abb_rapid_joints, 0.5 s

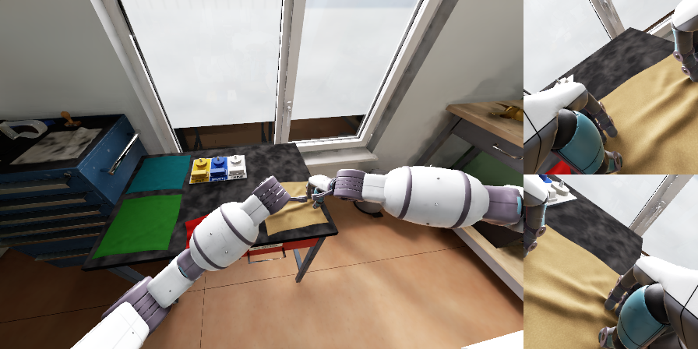R joints 80 71 -82 124 31 -59 70, 608 -309 821, 0 0 -100, 100 -2 0, 29, tips 21 34 153, 30 84 155, 5 83 155. L joints 55 12 -56 112 2 -98 56, 612 -117 821, 0 0 -100, -100 3 0, 24, tips 21 -36 153, 30 -81 155, 6 -80 155. Torso joints 465. Base. Head -10 45. Camera 203 -14 1426, 70 -12 -71, -17 -99 0
T_ROB_R: MoveAbsJ [79.5,71.5,-81.6,124.0,30.5,-58.6,70.5], vmax, fine, tool0;
T_ROB_R: g_MoveTo 29.3;
T_ROB_R: Set_thumb [21.4,34.2,153.3];
T_ROB_R: Set_index [30.3,84.4,155.0];
T_ROB_R: Set_middle [5.4,83.2,154.8];
T_ROB_L: MoveAbsJ [55.4,11.6,-56.1,112.1,1.8,-97.9,55.5], vmax, fine, tool0;
T_ROB_L: g_MoveTo 24.2;
T_ROB_L: Set_thumb [21.2,-36.0,153.4];
T_ROB_L: Set_index [29.9,-80.8,154.6];
T_ROB_L: Set_middle [5.6,-80.4,154.7];
Set_torso [464.7];
Set_base [0.0,0.0,0.0];
Set_head [-9.9,45.1];

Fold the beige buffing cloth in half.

T_ROB_R: MoveAbsJ [79.8,71.7,-81.4,124.4,31.0,-59.0,70.2], vmax, fine, tool0;
T_ROB_R: g_MoveTo 40.8;
T_ROB_R: Set_thumb [21.4,27.8,153.4];
T_ROB_R: Set_index [29.2,89.7,154.4];
T_ROB_R: Set_middle [5.5,88.4,154.8];
T_ROB_L: MoveAbsJ [55.6,11.5,-55.9,112.4,1.9,-98.5,55.4], vmax, fine, tool0;
T_ROB_L: g_MoveTo 37.1;
T_ROB_L: Set_thumb [21.7,-28.2,153.4];
T_ROB_L: Set_index [29.9,-88.7,154.7];
T_ROB_L: Set_middle [5.6,-87.5,154.6];
Set_base [0.0,0.1,0.0];
Set_head [-9.8,45.0];
